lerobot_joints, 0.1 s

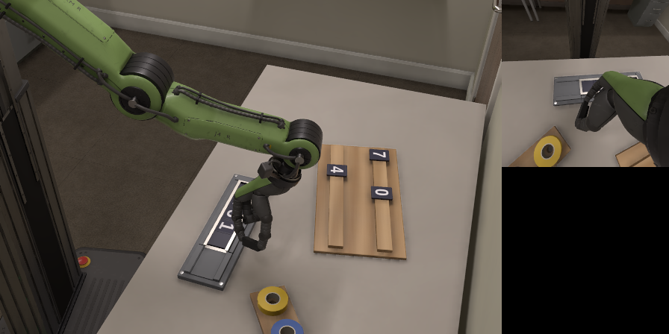R joints 42 4 36 -103 -134, 509 -248 74, 2 -48 -88, -73 59 -34, 26, tips 15 18 124, 15 73 125, 7 45 62, -11 43 56. Torso joints 870. Base. Camera 604 -1048 946, -9 75 -65, 99 11 -1
{"j1.pos": 42.5, "j2.pos": 3.7, "j3.pos": 35.6, "j4.pos": -103.3, "j5.pos": -133.6, "grip.pos": 27, "thumb_x.pos": 15.3, "thumb_y.pos": 18.1, "thumb_z.pos": 124.2, "index_x.pos": 15.3, "index_y.pos": 73.3, "index_z.pos": 125.3, "middle_x.pos": 6.5, "middle_y.pos": 44.6, "middle_z.pos": 62.4, "ring_x.pos": -10.7, "ring_y.pos": 42.6, "ring_z.pos": 55.9, "t1.pos": 869.6, "forward.pos": 0.0, "left.pos": 0.0, "turn_left.pos": 0.0}

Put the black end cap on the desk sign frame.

{"j1.pos": 42.8, "j2.pos": 4.2, "j3.pos": 33.6, "j4.pos": -107.4, "j5.pos": -149.3, "grip.pos": 11, "thumb_x.pos": 15.9, "thumb_y.pos": 28.6, "thumb_z.pos": 122.2, "index_x.pos": 16.3, "index_y.pos": 63.6, "index_z.pos": 123.4, "middle_x.pos": 6.5, "middle_y.pos": 44.7, "middle_z.pos": 62.3, "ring_x.pos": -10.8, "ring_y.pos": 42.6, "ring_z.pos": 55.8, "t1.pos": 869.6, "forward.pos": 0.0, "left.pos": 0.0, "turn_left.pos": 0.0}
